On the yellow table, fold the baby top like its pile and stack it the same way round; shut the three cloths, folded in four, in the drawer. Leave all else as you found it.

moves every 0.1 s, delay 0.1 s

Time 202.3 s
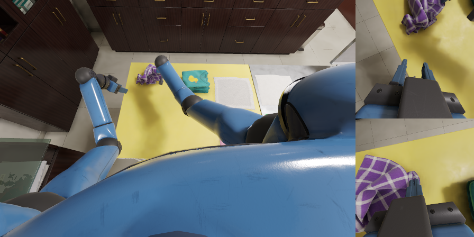C566 R481683420501589546600500498001e517626322 L421661372528588538580500440041e429638279

hold
R499500499
R498494498501499500500
R497486498504498500500
R497480496505497500500
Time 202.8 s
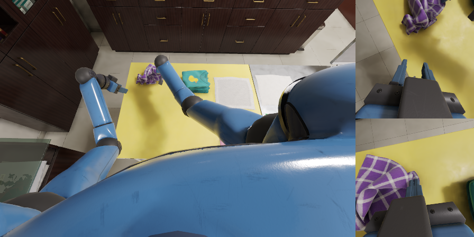C566 R480681419501588547600500498001e518626321 L421661372528588538580500440041e429638279

R497477495505496501500
R497477494506497501500
R497477493506497500500
R497478491506497500500
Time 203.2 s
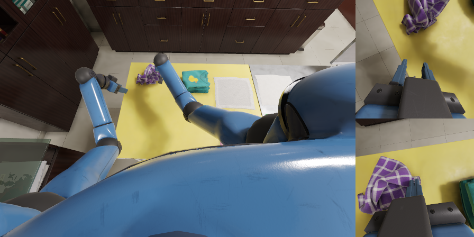C566 R479671417498584554600501503001e519631316 L421661372528588538580500440041e429638279

R496478490507496501500
R495478489507496501500
R496479487506497500500
R496479486506497500500
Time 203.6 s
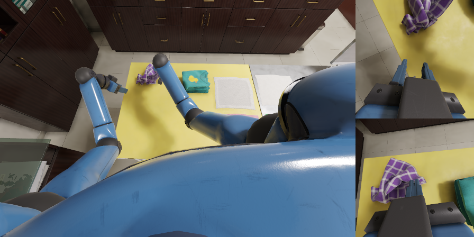C566 R477661413494578562600501509001e521636310 L421661372528588538580500440041e429638279

R496479486507496501500
R496480487507496501500
R497481487507497501500
R497481486506497501500
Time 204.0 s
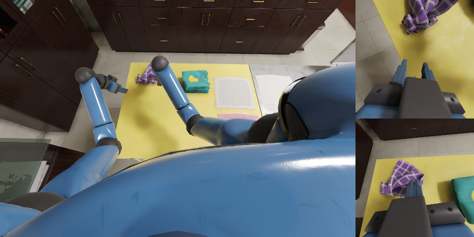C566 R475651407490572569599501514001e523639304 L421661372528588538580500440041e429638279

R497481485506497501500
R497480485506496501500
R497482484506496502500
R497482483506497502500
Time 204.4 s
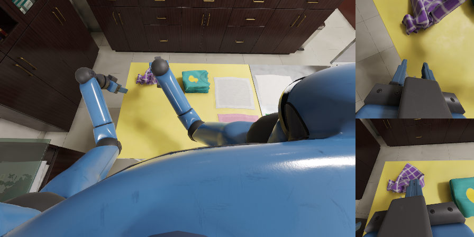C566 R474642400485565575598500519001e524642299 L421661372528588538580500440041e429638279

R498482483507497501500
R498482483507496501500
R497484483506496502500
R498485483505497502500
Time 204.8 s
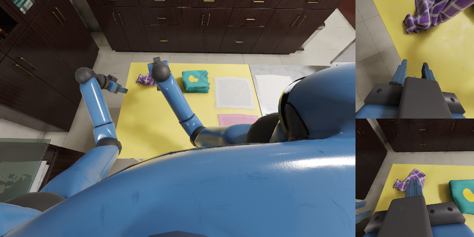C566 R473634392480557580597500524001e527645293 L421661372528588538580500440041e429638279

R499488486504498501500
R499492490503499500500
R500497496502499500500
R500500499
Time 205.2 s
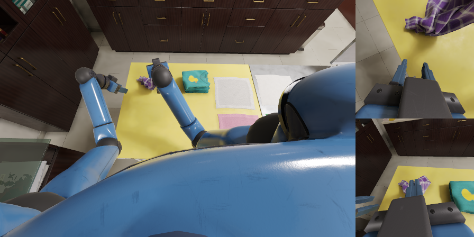C566 R472628386476551583596500527001e528646289 L421661372528588538580500440041e429638279

hold
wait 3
R499501500
hold
hold
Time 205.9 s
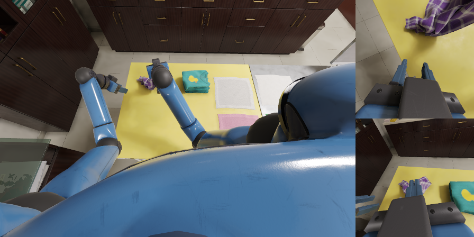C566 R472628386476551583596500528001e528647289 L421661372528588538580500440041e429638279

hold
R500501499
R500500499 L500499500
R500496500e499494501 L500495500e499493502
R500490500e499487501 L500490500e499487502
R500484500e499482501 L500484500e499481502
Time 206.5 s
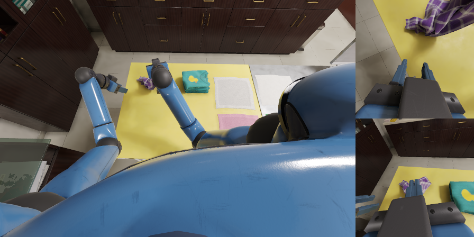C566 R472628386476551583596500528001e528646288 L421660372528588538580500440041e429637279

R500479499e498479502 L500480499e499479502
R500475499e497477504 L500475500e499477503
R500476500e497478503 L500476500e499477503
R500479500e498478502 L500479500e499478502
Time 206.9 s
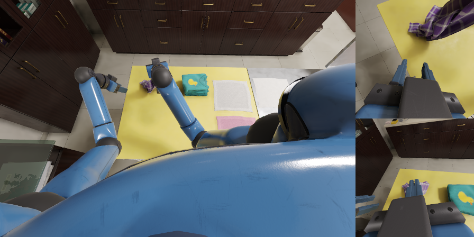C566 R472627386476551583596500528001e528646289 L421659372528588538580500440041e429637280

R500481500e499479501 L501482499e499479501
R500481500e499479501 L501481499e499479501
R500480500e499479502 L500480500e499478502
R500480500e499479502 L500480500e499478502
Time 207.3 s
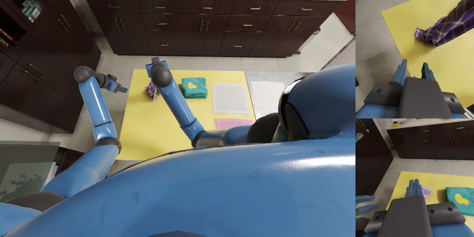C566 R472626386476551583596500528001e528646289 L421659372528588538580500440041e429637279

R500480500e499479502 L500481500e499478502
R500481499e499479501 L500481500e499478502
R500481499e499479501 L500481500e499478502
R500480500e499479501 L500480499e499478501
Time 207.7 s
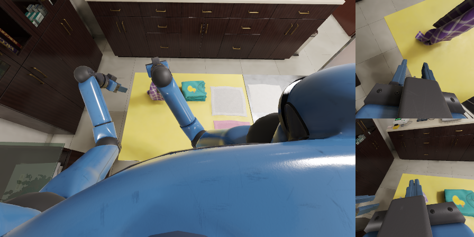C566 R472626386476551583596500528001e528646289 L421659372528588538580500440041e429637280

R500480500e499478502 L500480499e499478501
R500481500e499478501 L500481500e499478502
R500481500e499479501 L500482500e499478502
R500482500e500479500 L500482500e500479501
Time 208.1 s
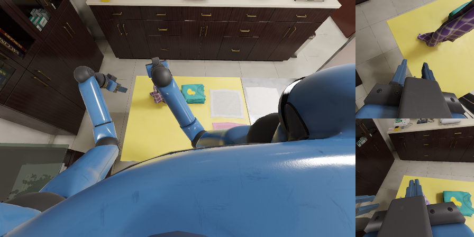C566 R472626386476551583596500528001e528646289 L421659372528588538580500440041e429637280

R500486500e501480499 L500486500e500479500
R500492499e501486499 L500492500e500486500
hold
hold
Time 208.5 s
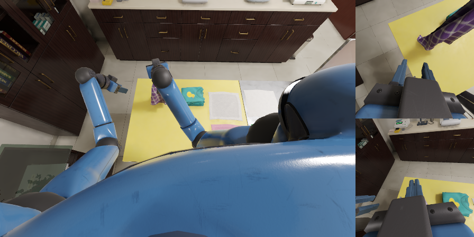C566 R472628386476551583596500528001e528647288 L421661372528588538580500440041e429637279

L500500500
hold
hold
hold
